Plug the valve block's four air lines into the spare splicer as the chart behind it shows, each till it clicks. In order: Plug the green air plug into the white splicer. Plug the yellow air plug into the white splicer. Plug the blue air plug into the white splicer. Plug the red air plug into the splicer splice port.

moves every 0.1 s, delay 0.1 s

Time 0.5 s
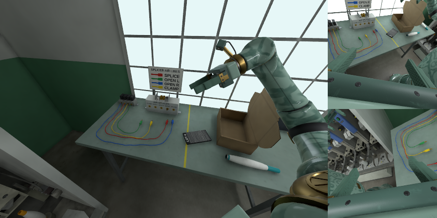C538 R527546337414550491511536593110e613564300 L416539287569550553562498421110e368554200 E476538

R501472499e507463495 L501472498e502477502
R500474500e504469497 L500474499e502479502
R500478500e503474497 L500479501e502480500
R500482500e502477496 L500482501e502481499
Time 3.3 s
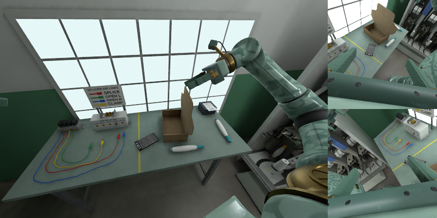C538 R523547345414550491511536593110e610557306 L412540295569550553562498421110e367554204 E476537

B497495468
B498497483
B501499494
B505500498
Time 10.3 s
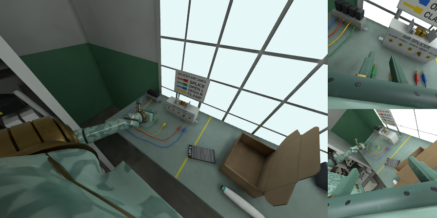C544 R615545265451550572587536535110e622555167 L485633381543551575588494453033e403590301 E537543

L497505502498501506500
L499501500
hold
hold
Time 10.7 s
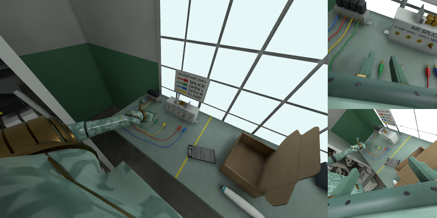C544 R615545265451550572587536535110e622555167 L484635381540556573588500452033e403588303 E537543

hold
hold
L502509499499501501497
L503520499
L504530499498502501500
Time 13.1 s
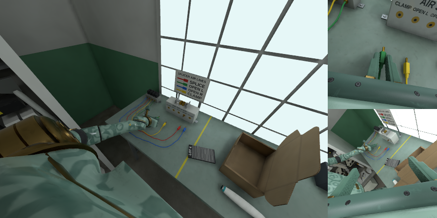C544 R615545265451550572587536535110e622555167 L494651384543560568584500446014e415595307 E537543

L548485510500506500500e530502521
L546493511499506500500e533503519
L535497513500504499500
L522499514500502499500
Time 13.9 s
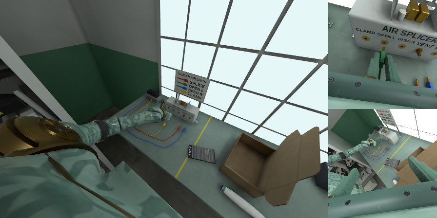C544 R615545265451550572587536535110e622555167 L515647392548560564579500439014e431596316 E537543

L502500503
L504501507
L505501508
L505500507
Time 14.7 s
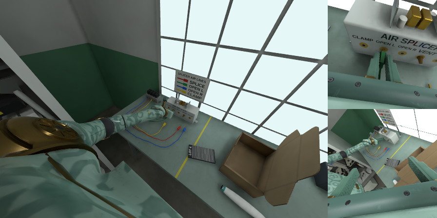C544 R615545265451550572587536535110e622555167 L519648397548560563579500439014e437595320 E537543

L506499509
L506499510
L505499508
L504499507501500499500
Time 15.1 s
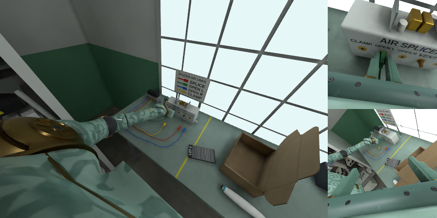C544 R615545265451550572587536535110e622555167 L520648399548561563579500439014e439594322 E537543

hold
hold
L500499502
L498499499
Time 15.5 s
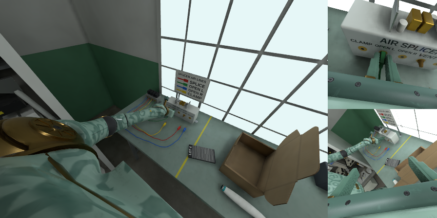C544 R615545265451550572587536535110e622555167 L520648398548561563579500439014e438594321 E537543

L498499498
L498499498
hold
hold
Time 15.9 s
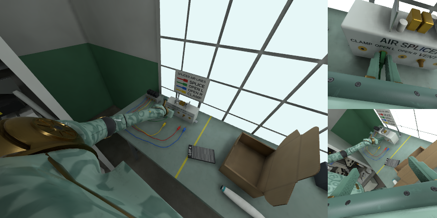C544 R615545265451550572587536535110e622555166 L519648398549560563579500439014e437595320 E537543

L499499499500500500513
L499499499
hold
hold
L500500500
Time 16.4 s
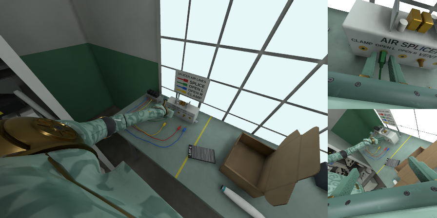C544 R615545265451550572587536535110e622555167 L519647398549560563579500439027e437595320 E537543

hold
hold
hold
L495491493
L488484484
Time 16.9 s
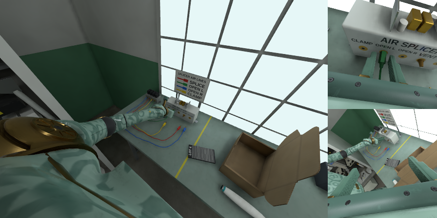C544 R615545265451550572587536535110e622555166 L519646397549560563579500439027e435594320 E537543

L481482473500499500500e468500486
L476486465e464502480
L474496460500498500500e464503476
L474506460500496500503
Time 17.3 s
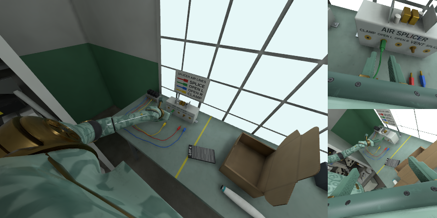C544 R615545265451550572587536535110e622555167 L510641385548560564580500440027e425594315 E537543

L475510460500496500500
L475511461500497500500
L480509469501497500500
L487506479
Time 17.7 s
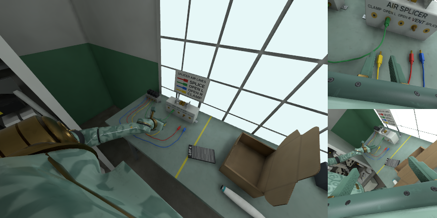C544 R615545265451550572587536535110e622555167 L499645367544560567583500445030e410596302 E537543

L494503489500499500500
hold
hold
hold
L506502505500500500494
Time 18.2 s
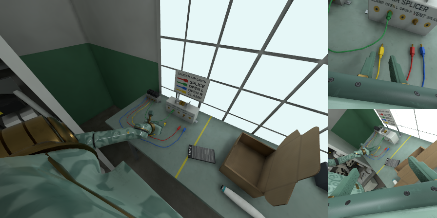C544 R615545265451550572587536535110e622555167 L497646364544560567584500445030e409596299 E537543

L512506511
L515514515
L514520517
L507520515
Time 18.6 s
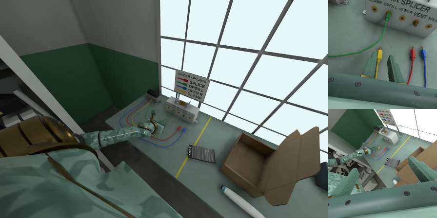C544 R615545265451550572587536535110e622555167 L503650369544560567584500445024e417600302 E537543

L500516511
L498513507e506504499
L499511503e506505497
Le503503498
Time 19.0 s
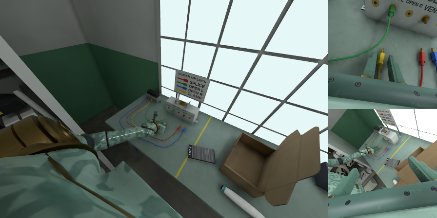C544 R615545265451550572587536535110e622555167 L504657374544560567584500445024e420601302 E537543

L500501500
hold
L499500500500500500476
hold
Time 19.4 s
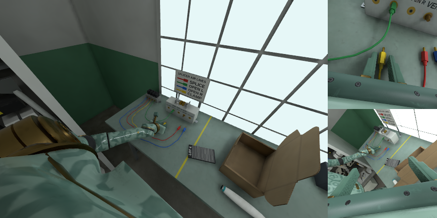C544 R615545265451550572587536535110e622555167 L504658374544560567584500445022e420602302 E537543

hold
hold
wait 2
L502488499
L504475498
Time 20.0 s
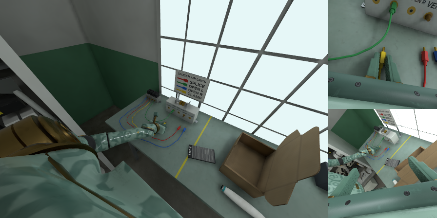C544 R615545265451550572587536535110e622555167 L504658374544560567584500445014e420602302 E537543

L504466501
L501465508500501500500
L498477526500503500500
L496491543500505500500
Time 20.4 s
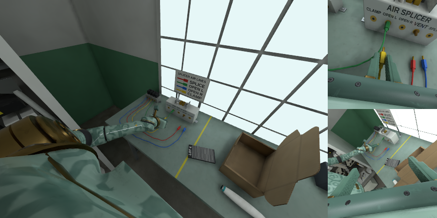C544 R615545265451550572587536535110e622555167 L505644376544560566583500444014e417597306 E537543

L497501549499505500500e512484527
L500505544499504500500
L505508533
L508509520
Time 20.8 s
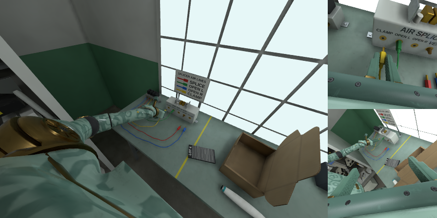C544 R615545265451550572587536535110e622555166 L505646397548561563579500439014e424590319 E537543

L506506509501500500500
hold
hold
L500500499
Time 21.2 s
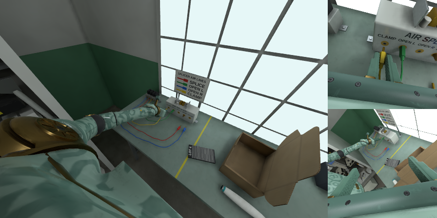C544 R615545265451550572587536535110e622555167 L506647399548560564580500439014e427591320 E537543

L501500500
L503500504
L505500507
L506500509
L506500509
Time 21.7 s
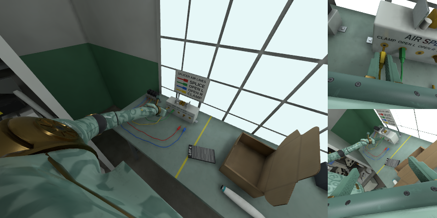C544 R615545265451550572587536535110e622555167 L508647401549560564579500439014e430591322 E537543

L506499509
L506500509
L508500511
L508500511
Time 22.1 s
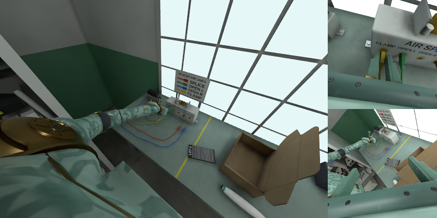C544 R615545265451550572587536535110e622555167 L510647404549560563579500439014e433590324 E537543

L507500511
L506499510
hold
hold
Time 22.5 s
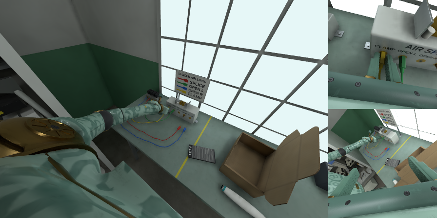C544 R615545265451550572587536535110e622555167 L511648406548561563579500439014e435589325 E537543

L501500503
L498500499
L498500498
hold
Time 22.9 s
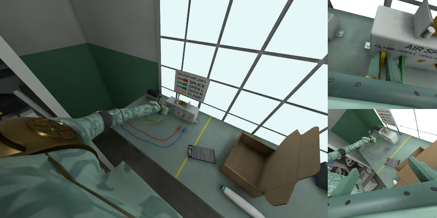C544 R615545265451550572587536535110e622555166 L510648405548561563580500439014e434590323 E537543

hold
hold
L499499499500500500513
L499499499
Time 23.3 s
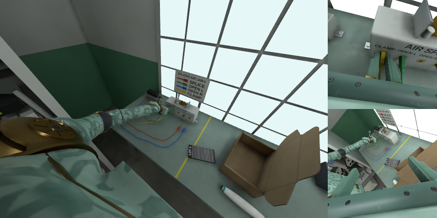C544 R615545265451550572587536535110e622555166 L510648405548560564580500439014e434590323 E537543

hold
L499500500
hold
hold
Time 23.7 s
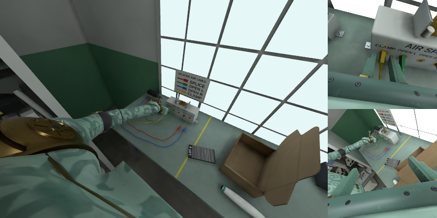C544 R615545265451550572587536535110e622555167 L510648405548560564580500439027e434590323 E537543

hold
hold
L495492493
L491484484
L493481471
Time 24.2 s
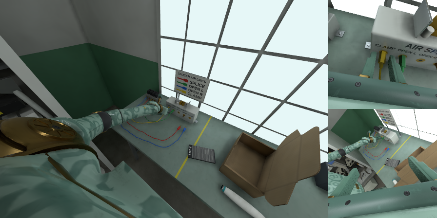C544 R615545265451550572587536535110e622555166 L510647404548560564580500439027e432590323 E537543

L500484462500499500500
L512492458500497499500e492517479
L523501458500497499500e506526477
L528506457500497500500
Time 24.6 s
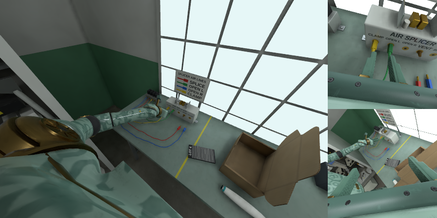C544 R615545265451550572587536535110e622555167 L511641387547560565581500441027e425595314 E537543

L527507458501497500503
L527507458501497499500
L526506459500497499500
L526506459500497500500
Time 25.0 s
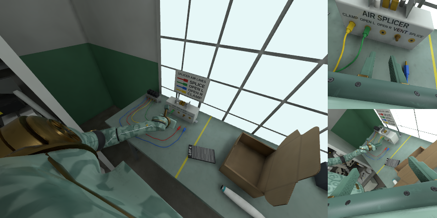C544 R615545265451550571587536535110e622555167 L521643371545559567583500444030e430603307 E537543

L525507461
L520505470500498500500
L513503479
L506501489
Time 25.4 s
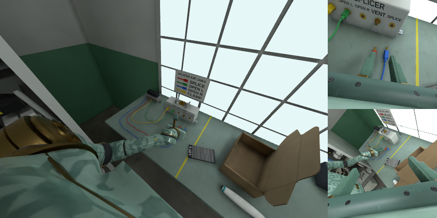C544 R615545265451550572587536535110e622555167 L532646354542559569585500448030e439612296 E537543

hold
hold
L504507508
L509514515
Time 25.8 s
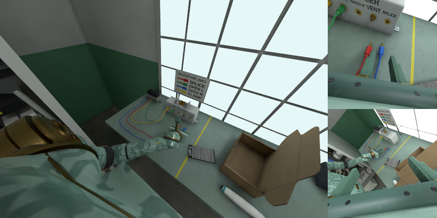C544 R615545265451550572587536535110e622555167 L533646353542559569585500448030e441612296 E537543

L512520520
L512523520500501500500e518499507
L508520515
L504515509
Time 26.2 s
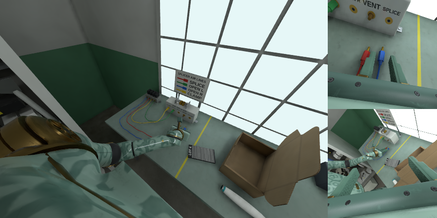C544 R615545265451550572587536535110e622555167 L538655361542559569585500447030e448612299 E537543

L502507503
hold
hold
L500500500500500500470
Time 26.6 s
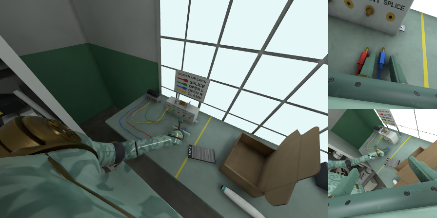C544 R615545265451550572587536535110e622555167 L539658362542559569585500447030e449611299 E537543

hold
hold
hold
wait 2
L498490502
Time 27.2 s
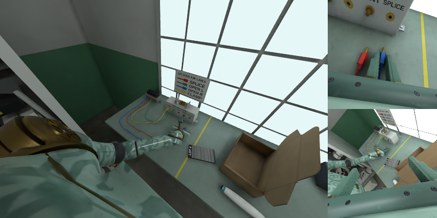C544 R615545265451550572587536535110e622555167 L539658362543559569585500447014e449611299 E537543

L496481505
L490477513500502499500
L481478521500503499500
L474484527500505500500
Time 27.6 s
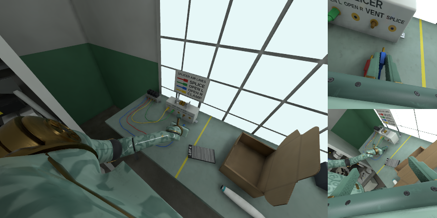C544 R615545265451550572587536535110e622555167 L536651366544559568584500446014e446610302 E537543

L472491530500505500500
L474496531500504500500
L480497531501504500500
L492498525
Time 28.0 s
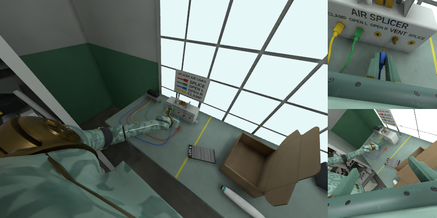C544 R615545265451550572587536535110e622555167 L525647379548559565580500441014e435602311 E537543

L501499517500501500500
L503500508
hold
hold
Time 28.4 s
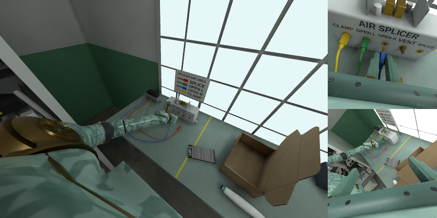C544 R615545265451550572587536535110e622555167 L524647386549559564579500439014e436598316 E537543

hold
L503500503
L507501507
L508500509
L507500509
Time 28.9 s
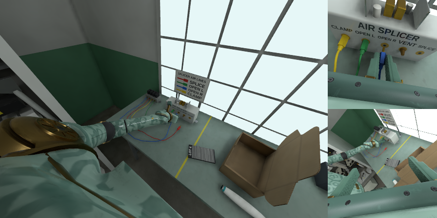C544 R615545265451550572587536535110e622555167 L526648388549559564579500439014e439598317 E537543

L506499508
L506500509
L508500511
L507500511
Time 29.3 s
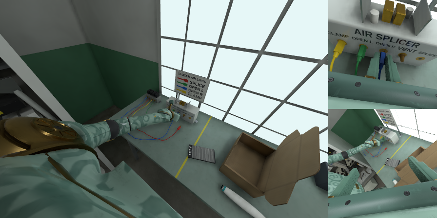C544 R615545265451550572587536535110e622555167 L529647391549559564579500439014e442597319 E537543

L507500511
hold
hold
hold
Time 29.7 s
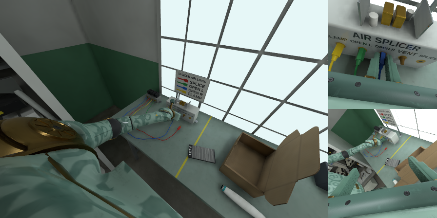C544 R615545265451550572587536535110e622555167 L530647392549560564579500439014e444597320 E537543

L501500503
L498500499
L498500498
hold
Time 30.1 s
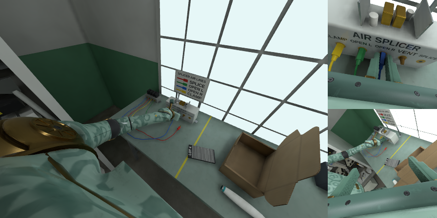C544 R615545265451550571587536535110e622555166 L529647391549559564579500439014e442597319 E537543

hold
hold
L499500499500500500513
L500500499
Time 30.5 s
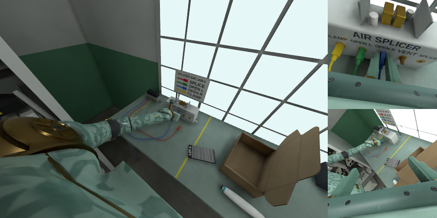C544 R615545265451550572587536535110e622555166 L529648391549559565580500439026e442597319 E537543

hold
L500499500
hold
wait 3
L495492494
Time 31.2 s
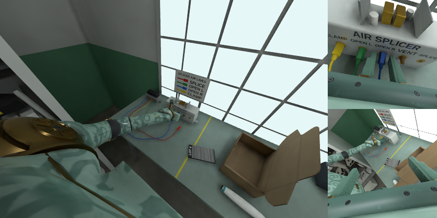C544 R615545265451550572587536535110e622555167 L529647391549559565579500439027e442597319 E537543

L490485486e481500494
L487483474e474502489
L487486465e473503486
L491495458e477507482
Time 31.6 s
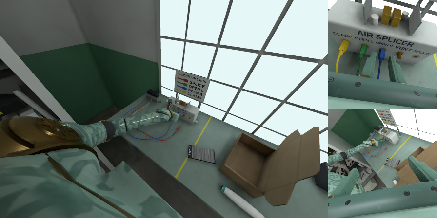C544 R615545265451550572587536535110e622555167 L525642383549559564579500439027e432598315 E537543

L496505455499501500503e485512478
L498511455e490514476
L499511458e493513477
L500508468e495510482
